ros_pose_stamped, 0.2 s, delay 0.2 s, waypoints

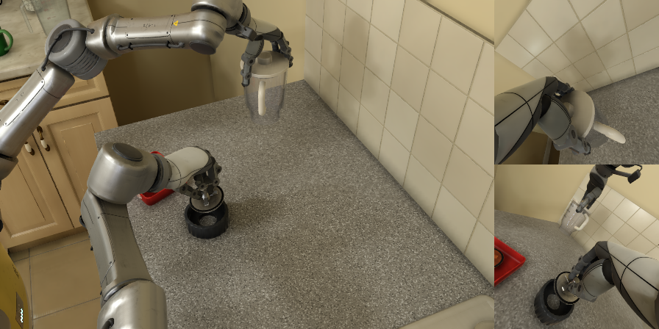R 542 -63 101, 26 9 -96, 90 33 27, 6, tips 16 38 134, 26 59 135, 6 60 135, -11 47 60. L 770 118 205, 0 4 -100, -95 -31 -2, 99, tips 10 2 134, 27 -115 133, 8 -111 137, -10 -109 132. Base. Camera 380 -735 768, 27 70 -67, 91 -40 -5
right_pose: {position: {x: 0.5424, y: -0.0631, z: 0.1009}, orientation: {x: 0.566, y: 0.813, z: 0.114, w: 0.079}}
right_gripper: {position: 0.0058}
right_thumb: {thumb_x: 0.0164, thumb_y: 0.0376, thumb_z: 0.1338}
right_index: {index_x: 0.0256, index_y: 0.0588, index_z: 0.1351}
right_middle: {middle_x: 0.0059, middle_y: 0.0604, middle_z: 0.1350}
right_ring: {ring_x: -0.0107, ring_y: 0.0468, ring_z: 0.0603}
left_pose: {position: {x: 0.7699, y: 0.1180, z: 0.2048}, orientation: {x: -0.810, y: 0.586, z: 0.010, w: 0.017}}
left_gripper: {position: 0.0988}
left_thumb: {thumb_x: 0.0100, thumb_y: 0.0021, thumb_z: 0.1336}
left_index: {index_x: 0.0268, index_y: -0.1155, index_z: 0.1330}
left_middle: {middle_x: 0.0080, middle_y: -0.1105, middle_z: 0.1366}
left_ring: {ring_x: -0.0096, ring_y: -0.1092, ring_z: 0.1324}
base: {forward: 0.0000, left: 0.0000, turn_left: 0.000}

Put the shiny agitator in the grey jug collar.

right_pose: {position: {x: 0.5424, y: -0.0631, z: 0.0809}, orientation: {x: 0.566, y: 0.813, z: 0.113, w: 0.081}}
right_gripper: {position: 0.0000}
right_thumb: {thumb_x: 0.0154, thumb_y: 0.0566, thumb_z: 0.1268}
right_index: {index_x: 0.0230, index_y: 0.0481, index_z: 0.1306}
right_middle: {middle_x: 0.0062, middle_y: 0.0523, middle_z: 0.1312}
right_ring: {ring_x: -0.0106, ring_y: 0.0461, ring_z: 0.0606}
left_pose: {position: {x: 0.7700, y: 0.1180, z: 0.2049}, orientation: {x: -0.810, y: 0.586, z: 0.010, w: 0.017}}
left_gripper: {position: 0.0838}
left_thumb: {thumb_x: -0.0039, thumb_y: -0.0476, thumb_z: 0.1296}
left_index: {index_x: 0.0233, index_y: -0.0927, index_z: 0.1380}
left_middle: {middle_x: 0.0082, middle_y: -0.0875, middle_z: 0.1360}
left_ring: {ring_x: -0.0075, ring_y: -0.0992, ring_z: 0.1345}
base: {forward: 0.0001, left: -0.0003, turn_left: 0.000}
